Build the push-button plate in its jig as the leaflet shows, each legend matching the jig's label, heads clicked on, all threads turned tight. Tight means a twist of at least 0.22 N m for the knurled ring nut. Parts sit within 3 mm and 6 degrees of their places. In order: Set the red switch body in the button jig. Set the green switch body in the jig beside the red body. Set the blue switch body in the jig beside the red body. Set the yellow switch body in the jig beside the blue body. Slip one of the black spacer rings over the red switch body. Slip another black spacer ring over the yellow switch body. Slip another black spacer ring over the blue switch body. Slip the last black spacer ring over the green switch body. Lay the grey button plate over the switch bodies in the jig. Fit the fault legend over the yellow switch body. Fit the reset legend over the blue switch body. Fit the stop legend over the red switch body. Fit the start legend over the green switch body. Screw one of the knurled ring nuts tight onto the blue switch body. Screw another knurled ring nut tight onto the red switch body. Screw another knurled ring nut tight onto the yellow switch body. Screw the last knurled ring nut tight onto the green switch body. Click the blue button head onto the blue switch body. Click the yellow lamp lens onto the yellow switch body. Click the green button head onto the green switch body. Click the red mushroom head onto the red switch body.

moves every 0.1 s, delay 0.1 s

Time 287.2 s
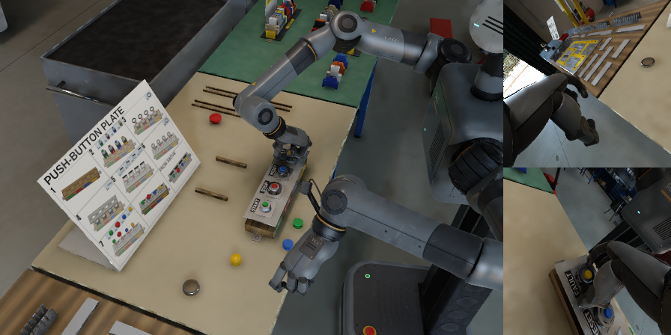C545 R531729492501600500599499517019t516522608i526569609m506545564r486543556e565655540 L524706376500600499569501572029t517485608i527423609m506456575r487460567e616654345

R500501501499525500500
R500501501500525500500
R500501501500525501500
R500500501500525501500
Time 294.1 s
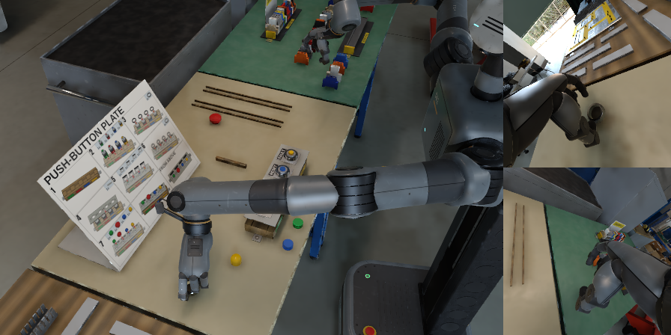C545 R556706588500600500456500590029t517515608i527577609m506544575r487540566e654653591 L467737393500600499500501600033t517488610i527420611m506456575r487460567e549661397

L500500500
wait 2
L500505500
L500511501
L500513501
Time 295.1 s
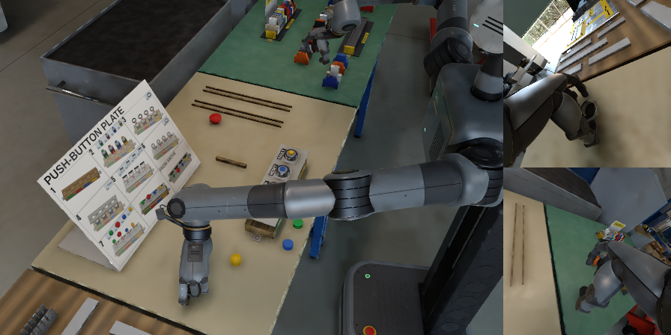C545 R556706588500600500456500590029t517515608i527577609m506544575r487540566e654653591 L466743394500600499500501600033t517488610i527420611m506456575r487460567e548665399

hold
hold
Lt500498498i500503498
L500500500t500495498i500505498
Lt500495498i500505498
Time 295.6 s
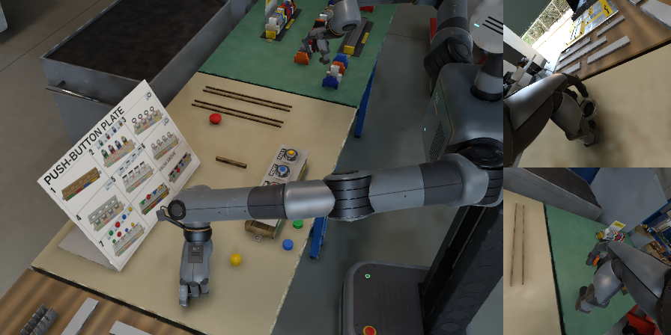C545 R557706588500600500456500590029t517515608i527577609m506544575r487540566e654653591 L466744394500600499500501600032t517487610i527420611m506456575r487460567e548666399

Lt500496499i500504499
L500499500t500496499i500505499
Lt500496500i500505500
Li500505500
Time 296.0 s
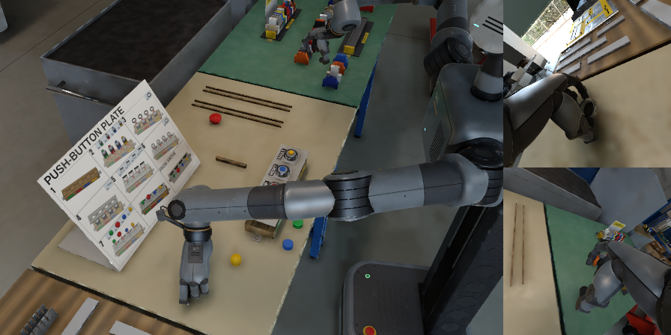C545 R556706588500600500456500590029t517515608i527577609m506544575r487540566e654653591 L466744394500600499500501600024t517481608i526426609m506456575r487460567e548666399

Lt500501500i500501500
Lt500498499i500502499m500500498r500500499
Lt501495499i500504498m500500497r500500497
Lt501494499i500505498
Lt501493499i500507498m500500497r500500497
Lm500500497r500500497
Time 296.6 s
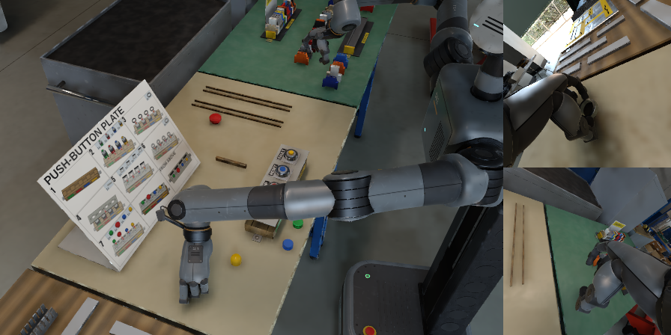C545 R556706588500600500456500590029t517515608i527577609m506544575r487540566e654653591 L466744394500600499500501600021t517480608i526429609m506456573r487460565e548665399

Lm500500497r500500497
Lm500500497r500500497
L500498500m500500497r500500497
L500496500
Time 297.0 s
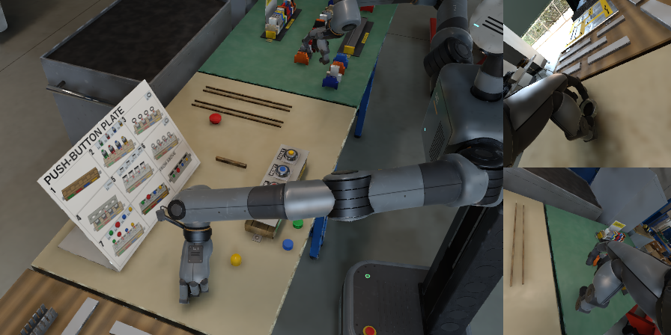C545 R556706588500600500456500590029t517515608i527577609m506544575r487540566e654653591 L466744394500600499500501600020t517479608i526429609m506456569r487460561e548665399

L500493499m500500497r500499497
L501490500
L504489502500497500500
L508489505500492500500m500499498r500499499
